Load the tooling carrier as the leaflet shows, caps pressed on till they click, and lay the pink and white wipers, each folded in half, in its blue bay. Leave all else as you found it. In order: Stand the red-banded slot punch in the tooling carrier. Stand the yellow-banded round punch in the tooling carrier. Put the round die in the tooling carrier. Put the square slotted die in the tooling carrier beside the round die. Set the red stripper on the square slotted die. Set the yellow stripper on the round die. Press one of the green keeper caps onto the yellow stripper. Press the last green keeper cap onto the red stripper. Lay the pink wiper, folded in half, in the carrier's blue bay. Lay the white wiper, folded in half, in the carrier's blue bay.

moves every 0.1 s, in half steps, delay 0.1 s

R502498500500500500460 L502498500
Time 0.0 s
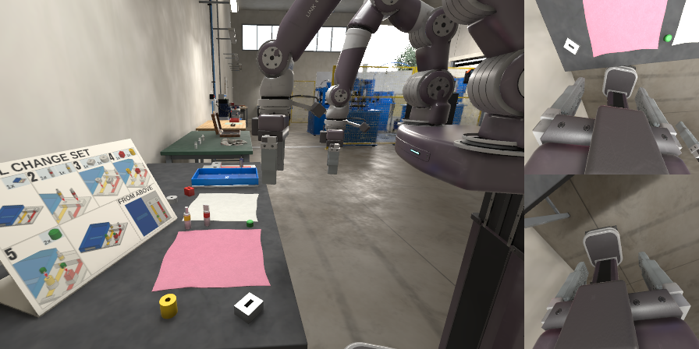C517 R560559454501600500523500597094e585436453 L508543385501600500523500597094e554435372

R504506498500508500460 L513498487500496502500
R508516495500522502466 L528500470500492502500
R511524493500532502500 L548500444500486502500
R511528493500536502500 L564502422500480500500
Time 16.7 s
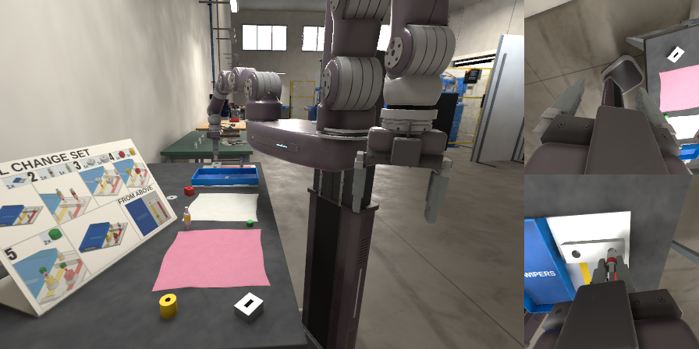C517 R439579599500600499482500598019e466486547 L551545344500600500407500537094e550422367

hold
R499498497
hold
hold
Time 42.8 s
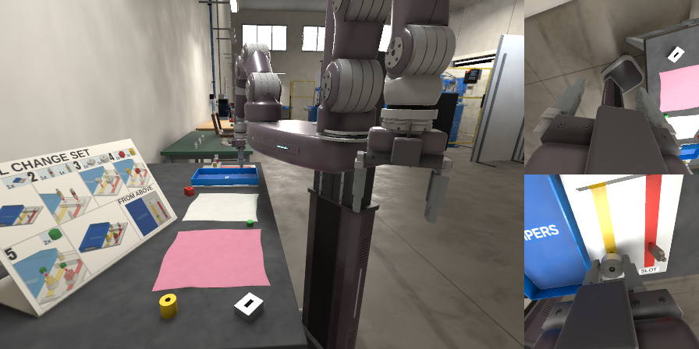C517 R475589580500600500493500600040e485473542 L552545344500600500407500537094e550422366

R499534497
R499524497
R499516497
R501510498
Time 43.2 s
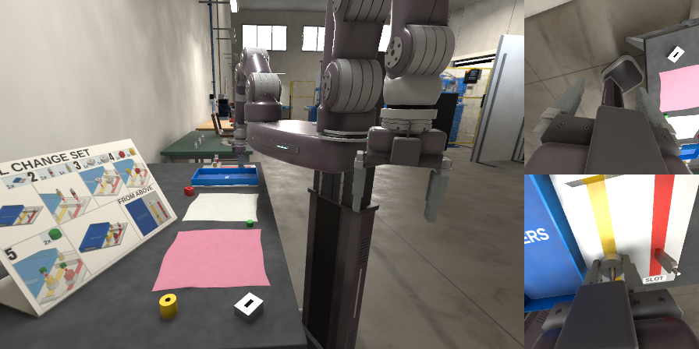C517 R475595580500600500494500600040e485478544 L551545344500600500407500537094e550422366

R501508498
hold
hold
hold
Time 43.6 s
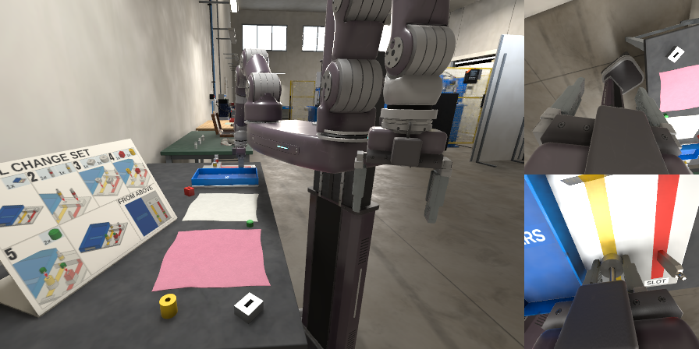C517 R475596580500600500493500600040e485480544 L551545344500600500407500537094e550422366

R499498497500500500519
hold
hold
hold
R501484498
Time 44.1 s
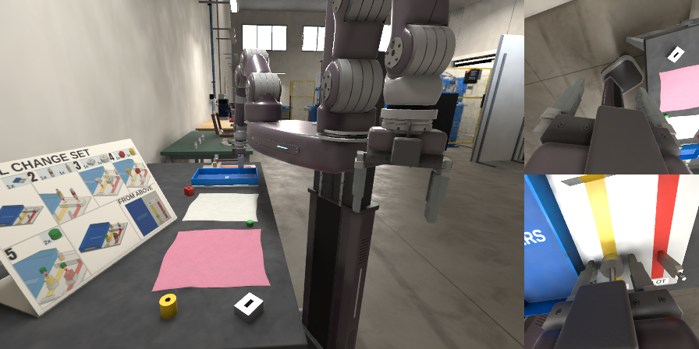C517 R475596580500600500493500600059e484480544 L552545344500600500407500537094e550422366

R501458498500498500500
R496428492500496500500
R489404483500492500500
R478404462500490500500
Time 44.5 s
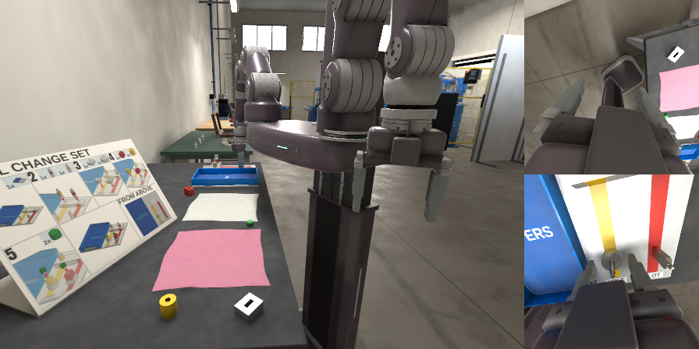C517 R475586580500600500491500600059e485468540 L552545344500600500407500537094e550422366

R464422436500490500500
R454452415498490499500
R451482401498490499500e468464446
R451504393498490499500e465480449
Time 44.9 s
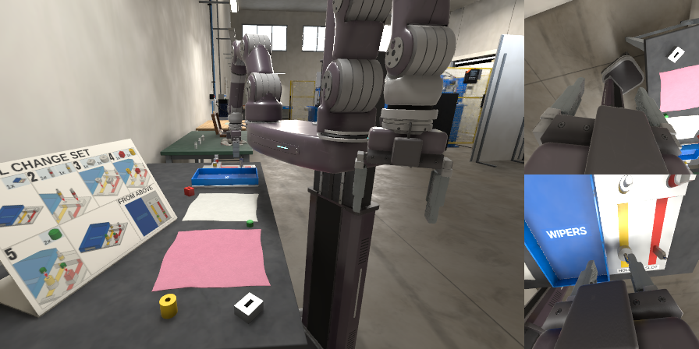C517 R467572566500600501484499599059e480455529 L552545344500600500407500537094e550422366

R457516391498490499500e464490453
R461522390498488499500e462496457
R465526390497488501500e462500457
R470526389497490501500e462504457
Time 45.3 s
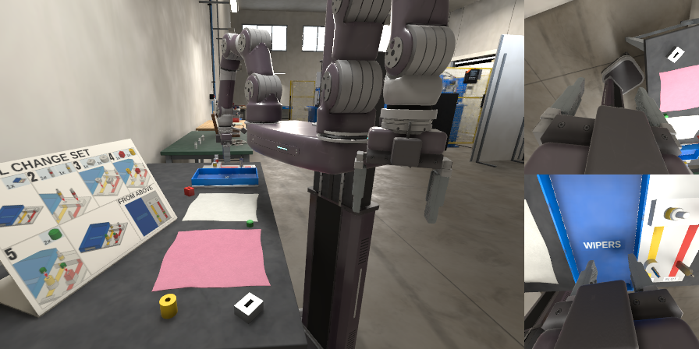C517 R458576544501600501477499597059e472454520 L551545344500600500407500537094e550422367

R472526388499490502500e458508451
R478524386499490502500e458510446
R480522384497490501500e462512440 Le501500498
R485520384498490499500e473514427 Le501500496
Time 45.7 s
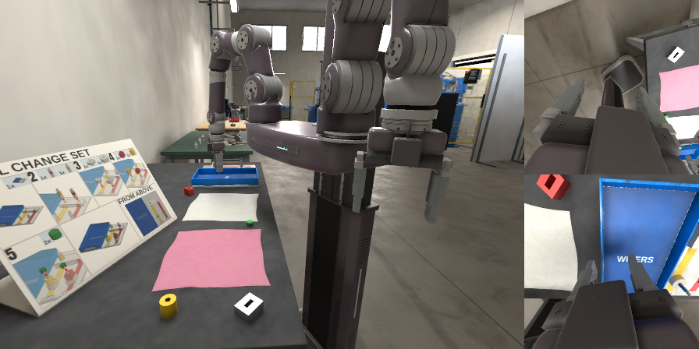C517 R452582519500600501469499595059e464456509 L551545344500600500407500537094e550422367

R487520383498488499500e486518414 Le501500496
R490516381499488502500e500518406 Le501500496
R494514381499490502500e506516407 Le501500496
R499512380498490499500e505514408 Le501500496
